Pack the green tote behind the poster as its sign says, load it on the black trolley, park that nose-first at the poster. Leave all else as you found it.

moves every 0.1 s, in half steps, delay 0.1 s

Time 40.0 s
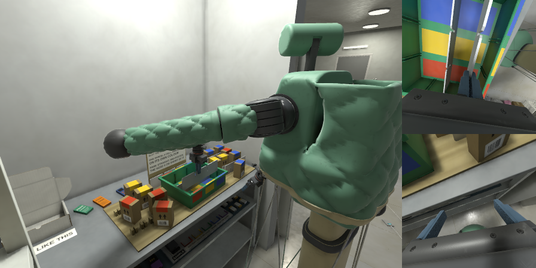C517 R580686527467582547581500558110e711658446 L496652517501600500574500433003e425564419

hold
hold
L502496500
hold
L504502501
L507508503
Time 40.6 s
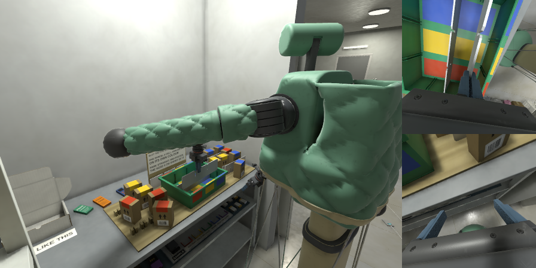C517 R580686527467582547581500558110e711658446 L496650517500600500574500433003e425564419

L506514501
L504516499
L504514499
L504512499
hold
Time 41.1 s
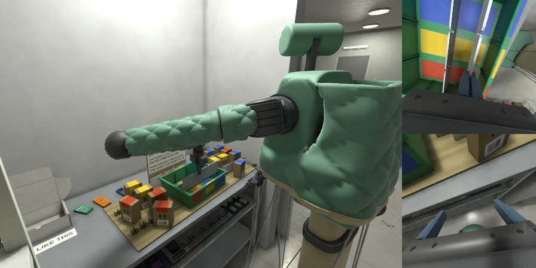C517 R580686527467582547581500558110e711658446 L497654517500600500574500433003e425566420

hold
hold
L502510500
L502526500
L502546500
L502558500e508526511
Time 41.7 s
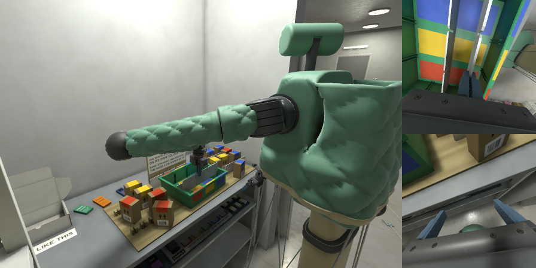C517 R581686527467582547581500558110e711658446 L497659517500600500574500433003e426569420

L502562498e508524513
L504552497
L504538499
L504524499
L502510500
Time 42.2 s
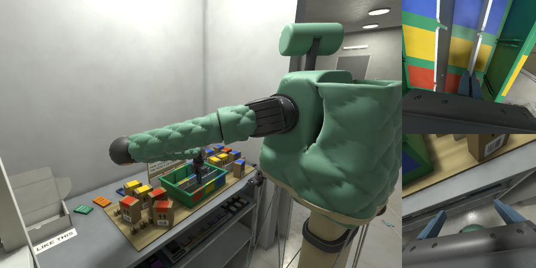C517 R580686527467582547581500558110e711657446 L497672517500600500574500433003e427574422

hold
hold
L502500500500500500515
hold
hold
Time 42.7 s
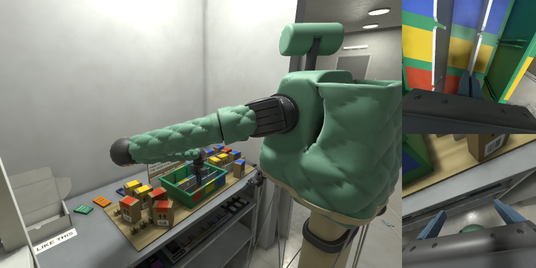C517 R580686527467582547581500558110e711657446 L497674517501600500574500433005e427574422

hold
L504488499
L504472497
L498448498
L488422498
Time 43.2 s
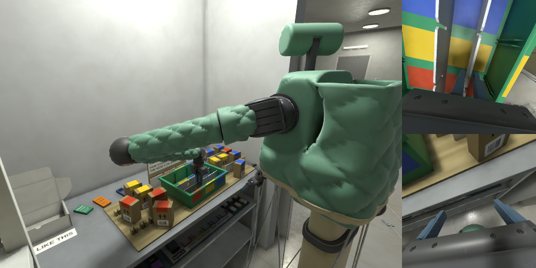C517 R580686527467582547581500558110e711657446 L497671517501600500574500433018e427574422

L465420493504500497500
L432446488509500493500e489454425
L407476483513500490495e492460406
L392490481512500488500
L394498481512500488500
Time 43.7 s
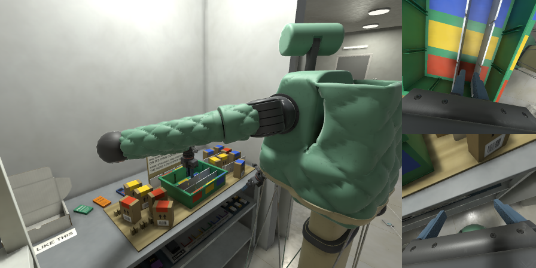C517 R580686527467582547581500558110e711657445 L481658514506600507574500433017e425563407

L394498483513500490500
L394500483513500490500
L394498483513500490500
L394500481513500490500e508482446
L396500483513502490500
